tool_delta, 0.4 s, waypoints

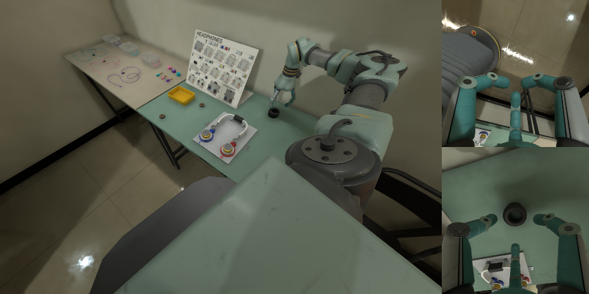R 294 493 618, 0 100 -1, 14 -1 -99, 70, tips 0 -43 146, 37 22 146, -37 22 146. L -469 382 -96, 0 100 0, -96 0 -28, 22, tips 0 19 133, 17 -10 132, -17 -9 133. Base. Head -41 55. Camera 582, 0 82 57, 100 0 0

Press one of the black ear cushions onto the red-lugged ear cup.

R500499562500500500501t500500500i500500500m500500500 L500500500500500500501t500499500i500500500m500500500 B500500500 E501500
